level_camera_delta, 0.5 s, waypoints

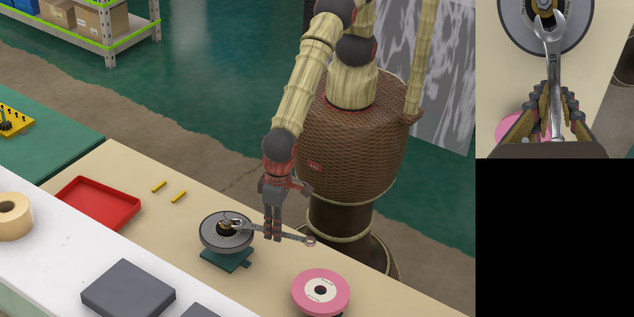R 100 1301 1343, -1 100 -1, 35 1 94, 18. Camera 1431, 0 62 79, 100 0 0

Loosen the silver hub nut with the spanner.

R488501501500501500482
